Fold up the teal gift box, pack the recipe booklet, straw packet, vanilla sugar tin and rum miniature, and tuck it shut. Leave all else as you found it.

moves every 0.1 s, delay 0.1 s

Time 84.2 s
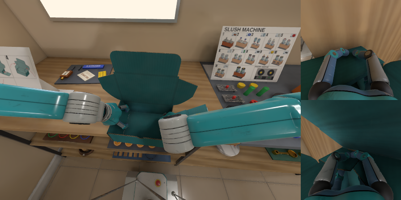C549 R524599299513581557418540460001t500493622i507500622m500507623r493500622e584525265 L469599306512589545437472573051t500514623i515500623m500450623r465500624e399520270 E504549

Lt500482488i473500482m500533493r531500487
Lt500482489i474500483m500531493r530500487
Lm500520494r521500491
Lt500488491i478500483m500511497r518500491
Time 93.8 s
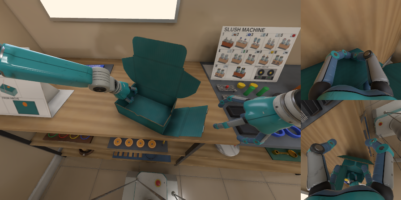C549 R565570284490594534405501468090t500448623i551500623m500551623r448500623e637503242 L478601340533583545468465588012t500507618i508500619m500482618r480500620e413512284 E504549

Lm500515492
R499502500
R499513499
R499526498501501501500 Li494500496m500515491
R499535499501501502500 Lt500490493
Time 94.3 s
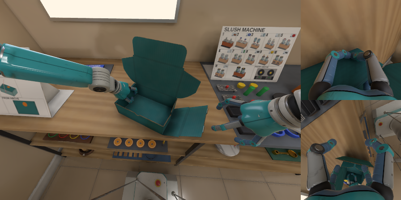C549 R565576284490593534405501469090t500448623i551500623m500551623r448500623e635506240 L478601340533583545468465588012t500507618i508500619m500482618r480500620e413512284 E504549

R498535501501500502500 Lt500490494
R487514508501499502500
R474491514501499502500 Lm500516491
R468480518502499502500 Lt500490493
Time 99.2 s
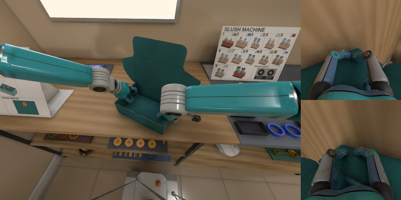C549 R527597311516589543407528477040t500484622i516500622m500538623r472500622e583525265 L478601340533583545468465588012t500507618i508500619m500482618r480500620e413512284 E504549

Rt500520486i469500478r532500482
Rt500520487i468500477m500473490r532500482 Li491500495
Rm500480493r529499484
Rt500516489i472499478m500489497r525499486
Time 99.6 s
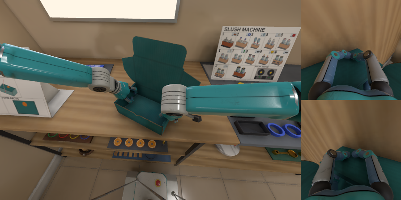C549 R527598310516589543407528477012t500493617i508500619m500518617r483500618e583525265 L477601341533583545468464588012t500507618i508500619m500482618r480500620e413512284 E504549

Rt500515492i473499480m500486494r523499488 Li491500494m500522485r502500500
Ri473499480m500486493r523499488 Lt500490493
Ri473499480r523499488
R496498502t500511493i479499485m500489494r518499491
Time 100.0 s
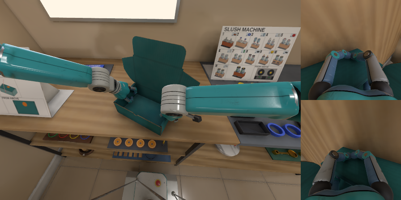C549 R527597310517589543407528477012t500493619i508500620m500518618r484500620e583525265 L477601341534582546468464588011t500507618i508500619m500482618r480500621e413512284 E504549

R497498501t500504497i492500495m500496498r506500497 Lm500523484
R499499501t500499499i501500499m500501500r499500499 Lr502500499
Rt500498499i502500499m500502500r498500499
Rt500497500i503500500m500503500r497500500
Rt500497500i504500500m500504500r496500500
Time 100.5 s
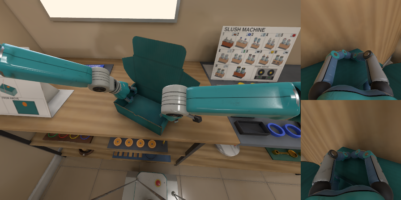C549 R527598310516589543407528477017t500490619i510500620m500521618r481500619e584525265 L477601341534582545468464588011t500507618i508500619m500482618r480500620e413512284 E504549

Rt500488503i513500502m500509503r492500502
R500498500t500484504i516500503m500510504r491500503
Rt500491504i503500503m500503504r497500503
Rt500496502i500500502m500500502r500500502
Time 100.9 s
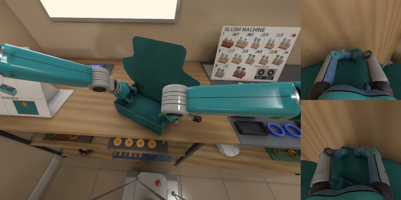C549 R527597310515589543407527477040t500476623i523500622m500529622r473500622e584525265 L477601341534582545468464588011t500507618i508500619m500482618r480500620e413512283 E504549

Rt500499500r502500501
Rt500499500i495500500m500496501r504500501
Ri495500500r504500500
Ri495500500m500496500r505500500
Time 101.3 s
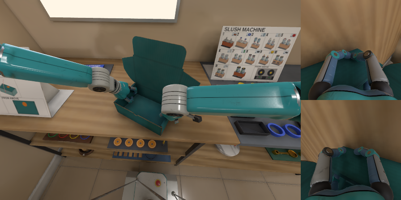C549 R527597310516589543407528477037t500475623i518500623m500526623r477500623e584525265 L477601341534582545468464588011t500507618i508500619m500482618r480500620e413512283 E504549

Ri495500500m500494500r505500500 Li490500494m500524484
Ri495500500m500494500r505500500
Ri494500500m500495500r505500500
Ri494500500m500494500r505500500
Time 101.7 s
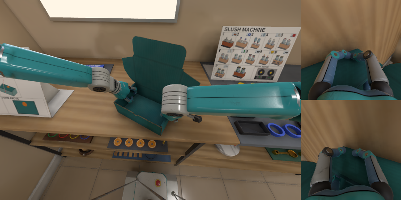C549 R527597310516589543407528477032t500475623i512500624m500520623r482500623e584525265 L477601341534582545469464588011t500507618i508500619m500482618r480500620e413512283 E504549

Ri498500500m500494500r503500500
Rt500501500i497500499m500498500
Rt500508497i488500493m500490494r511500494 Li490500493
Rt500517493i475500484m500477486r523500486 Lm500524483
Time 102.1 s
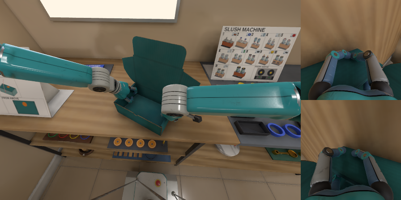C549 R527597310516589543407528477027t500477623i511500624m500517623r484500623e584525265 L477601341534582545469464588011t500507618i508500619m500482618r480500620e413512284 E504549

Rt500523487i466500472m500468476r533500476
R500499500t500518488i465500469m500468475r533500474
Rt500511493m500468475
Rt500510494
hold
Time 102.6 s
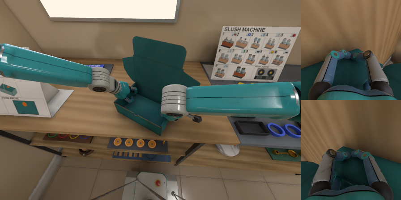C549 R527598310516589543407528477011t500490618i510500623m500514622r487500622e584525265 L477601340534582545469465588011t500507618i508500619m500482618r480500620e413512284 E504549

hold
hold
Li489500493m500525483
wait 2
R499498498505500501500t500505497i479500487m500482489r518500489
R498497497509500501500t500500499i499500500m500499500r501500500
R497497497507500501500t500499500i501500500m500501500r499500500 Lr503500499
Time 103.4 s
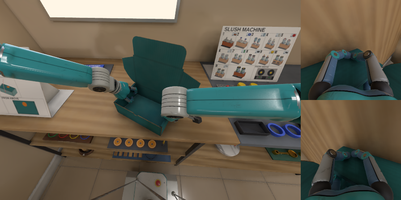C549 R527597310516586548407529479013t500489618i511500624m500515622r486500623e584526264 L478601340534582545469465588011t500507618i508500619m500482618r480500620e413512283 E504549

R498498499t500499500i501500500m500501500
R498502500502499500500
R499506500503499499500
R499508500503500499500m500499499
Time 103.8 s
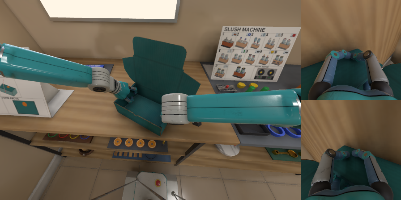C549 R527598310516584552407530479016t500487618i513500624m500516622r484500622e584526263 L478601340534582545469465588011t500507618i508500619m500482618r480500620e413512284 E504549

R499510501502500499500i499500499r501500499
R499510501502500499500
R500511500502500498500t500501499
R500511500i498500499 Lt500490494m500525482
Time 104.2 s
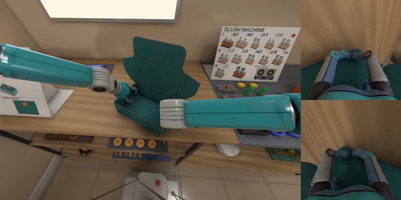C549 R527600311517582554407532481016t500487618i514500623m500516622r485500622e582527263 L477601341534582545469464588011t500507618i508500619m500482618r480500620e413512284 E504549

R500510500502499499500 Li488500493
Rt500502499i497500499
hold
Ri496500500r501500500
Rt500503499
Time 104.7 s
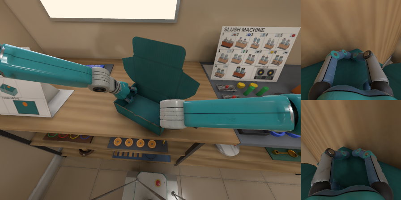C549 R527600311517583554407531481015t500487618i513500624m500516622r485500622e582527263 L477601341534582546469464588011t500507619i508500619m500482618r480500620e413512284 E504549

R501510500 Lt500490493
R501514500i496500499
R501518500
Lm500526482
R502518499t500503499i495500498
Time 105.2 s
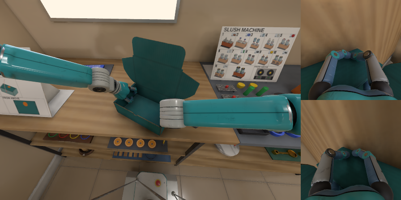C549 R527601311516583553407531481015t500487618i513500624m500516622r485500622e582528263 L477601341534582546468464588011t500507618i508500619m500483618r480500620e413512284 E504549

hold
hold
R501512500503499498500
R501506499502499499500i494500498 Lt500490492
R500500500502498500500 Li487500492
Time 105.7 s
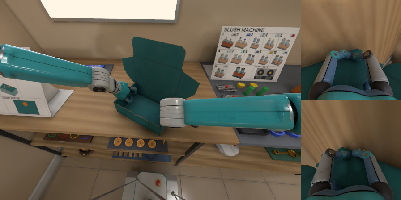C549 R527601310515584552407530480015t500487618i513500624m500516622r485500622e583527263 L477601341534582546468464588011t500507618i508500619m500483618r480500620e413512284 E504549

R499495500502498501500t500504498r502500499
R498490499502498502500
R498486499501498503500i494500497
R498489500 Lt500490493m500526481
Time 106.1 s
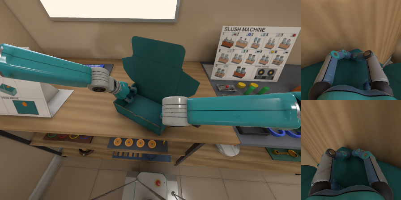C549 R527598310513584552406528478015t500488618i513500625m500516622r485500622e585526263 L477601340534582545469465588012t500507618i508500619m500482618r480500620e412512283 E504549

R498495500500499501500
Ri492500496 Lr502500500
Rt500504497
Ri491500495
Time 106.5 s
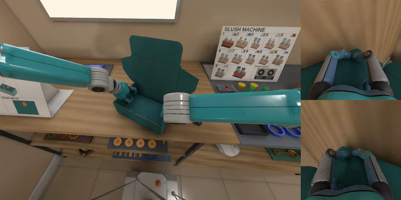C549 R527597310513585552406528479015t500488618i514500624m500516622r485500622e585526263 L477601340535582545469465588012t500507618i509500619m500482618r481500621e412512283 E504549

R498498498m500499500
R498499498 Lt500489493r501500499
Ri490500494
R498499499
R498502499502499501500
R499505500503499500500i489500495 Li486500491
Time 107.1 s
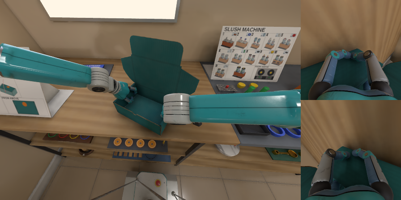C549 R527598310513584552406528479014t500488617i514500624m500516622r485500622e585526263 L477601340535582545469465588012t500507618i508500619m500482618r480500620e412512283 E504549

R499507500503498499500i489500495
R499508501503499499500
R498508501503499499500r503500499
R499509501504499498500i489500495
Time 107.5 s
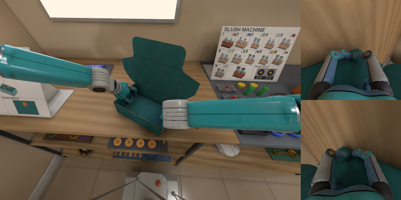C549 R527600310514583555407529479014t500488617i513500623m500516622r485500622e584528262 L477601341534582546468464588011t500507618i508500619m500483618r480500620e413512284 E504549

R499510501
R499510501
hold
hold
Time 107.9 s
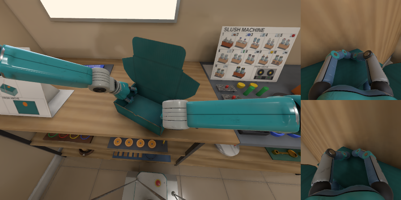C549 R527600310514583555407529480014t500488617i513500623m500516622r485500622e584528262 L477601341533582546468464588011t500507618i508500619m500483618r480500620e413513284 E504549

R499514501
R499517501i488500495
R499518501
hold
R499500502500500500500r502500498 L499501502500500500500t500489493
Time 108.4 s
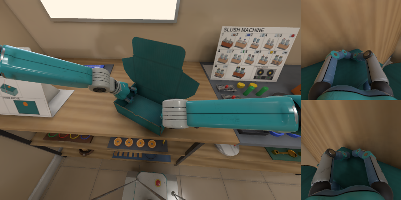C549 R527600311514583554406529479014t500488617i513500623m500516622r485500622e583528263 L477601341533582546468464588011t500507618i508500619m500483618r480500620e413513284 E504549

R499500502500500500500i488500494 Lm500526480
hold
L501501497i485500490
Ri489500495m500498499
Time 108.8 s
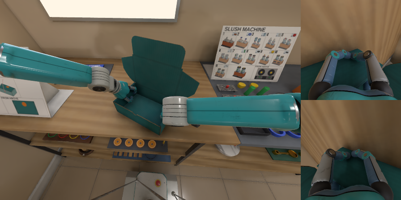C549 R527600311513584552406528479014t500489617i511500623m500517622r484500622e584527262 L477601341533583546468464588011t500507618i508500619m500483618r480500620e413512283 E504549

R501501499r504500499
R500499500500500500500t500502499
Ri490500495 Lt500489492
Rr505500498
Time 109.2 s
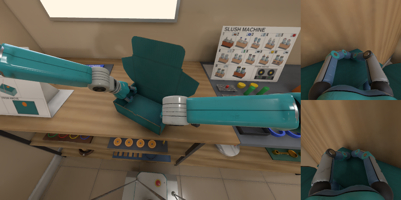C549 R527600311513585551406527479014t500489617i511500623m500517622r484500622e584527262 L477601341533583546468464588011t500507618i508500619m500483618r480500620e413512283 E504549

Rm500497498
hold
Rt500493502i501500496m500505499r496500499
Rt500487505i507500496m500507500r494500500
Rt500484505i509500496m500508500r492500500
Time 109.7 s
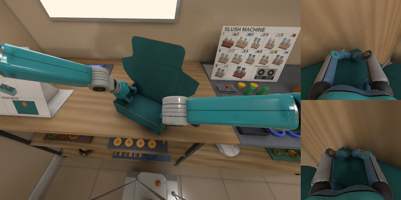C549 R527600311513584552406528479023t500483619i513500621m500519621r482500621e584527262 L477601341533583546468464588011t500507618i508500619m500483618r480500620e413512283 E504549

Rt500490504i510500498m500508501r493500501
Rt500498502i508500502m500504501r496500501
Ri506500504m500501501r498500501
R501499499500500499500m500499501
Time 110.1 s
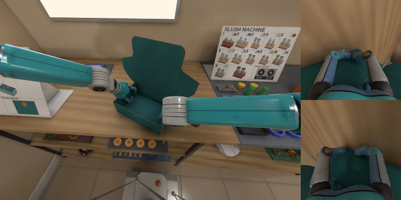C549 R527600311513584552406528479038t500475623i523500621m500526622r476500623e584527262 L477601341533583546468464588011t500507618i508500619m500483618r480500620e413512283 E504549

R501497498499501498500
R500496497498502497500
R499494497497502497500 Lm500526479
R499494498498502497500 Lr502500499
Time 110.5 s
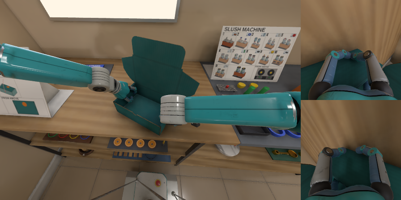C549 R527599310518585549407530481036t500476623i525500623m500525623r475500623e582527263 L477601341533583546468464588011t500507618i508500619m500483618r480500620e413512283 E504549

Li484500490
R500499499500500500500
hold
hold
